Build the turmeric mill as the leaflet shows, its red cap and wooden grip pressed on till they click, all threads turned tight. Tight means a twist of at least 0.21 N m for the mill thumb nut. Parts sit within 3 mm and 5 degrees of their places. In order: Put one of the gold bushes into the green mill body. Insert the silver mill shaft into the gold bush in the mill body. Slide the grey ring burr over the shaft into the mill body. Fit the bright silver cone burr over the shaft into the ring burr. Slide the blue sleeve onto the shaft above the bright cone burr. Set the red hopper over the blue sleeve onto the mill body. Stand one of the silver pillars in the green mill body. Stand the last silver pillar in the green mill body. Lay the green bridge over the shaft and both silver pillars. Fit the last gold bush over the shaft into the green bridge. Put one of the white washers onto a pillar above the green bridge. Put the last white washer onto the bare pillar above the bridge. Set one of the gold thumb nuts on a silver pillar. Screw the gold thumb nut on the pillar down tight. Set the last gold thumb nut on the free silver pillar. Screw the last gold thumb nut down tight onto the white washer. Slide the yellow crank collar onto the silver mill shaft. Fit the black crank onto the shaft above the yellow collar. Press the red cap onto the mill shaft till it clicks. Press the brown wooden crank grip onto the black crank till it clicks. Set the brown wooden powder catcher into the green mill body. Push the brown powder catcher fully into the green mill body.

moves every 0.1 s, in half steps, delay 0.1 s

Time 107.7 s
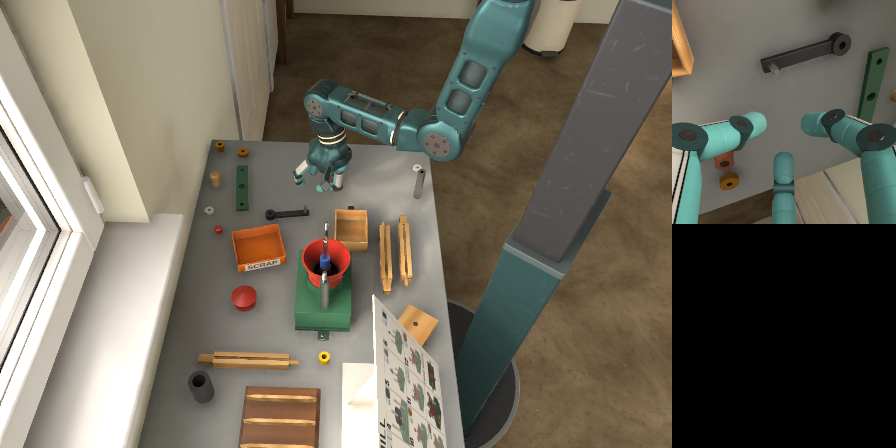C550 R490732478467592519431462561033t500475652i521512652m479512653e553663445

R512496517480564504500
R512494517479564502500
R514494517480564500500
R515492516479564497500
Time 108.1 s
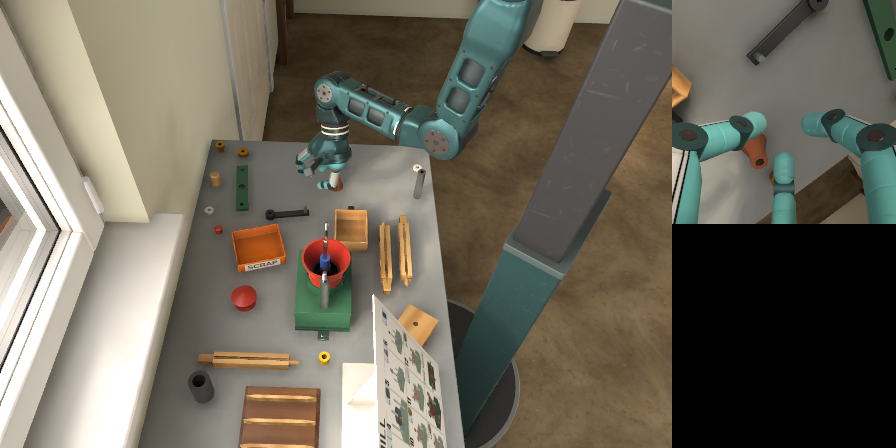C550 R492731481475595520467472590033t500475652i521512652m479512653e553663446

R517490516478564496500
R518490517477564494500
R519490516477562492500
R519490516477562492500
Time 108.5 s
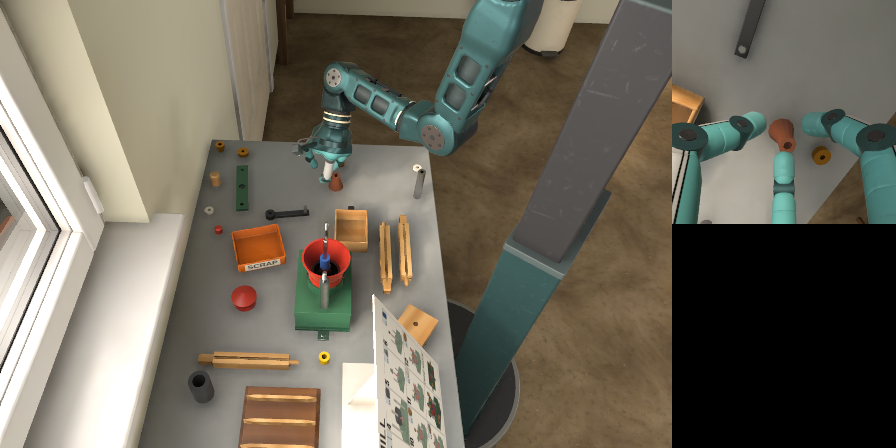C550 R496729484485598514505487599033t500475652i521512652m479512653e553663448

R524490515478564490500
R526490514480564491500
R526490514486566491500
R530490512490566493500
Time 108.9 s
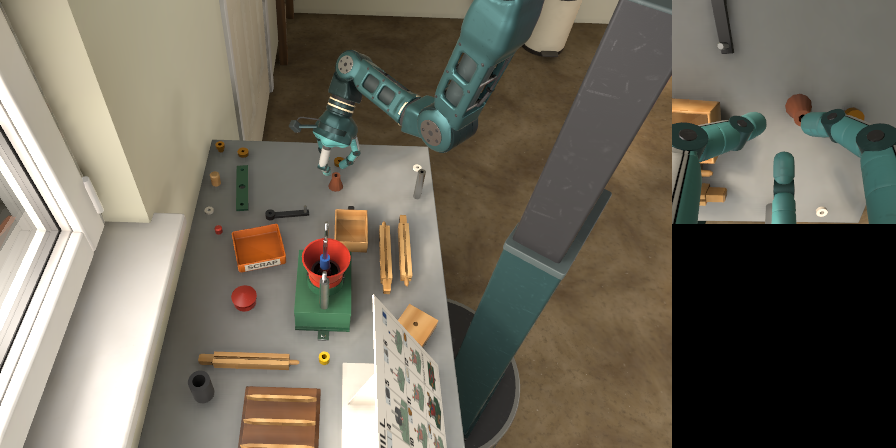C550 R502727487496600503553500585033t500475652i521512652m479512653e554663449

R541488512494564495500
R555486514496558498500
R582482514498550499500
R601480509500544500500
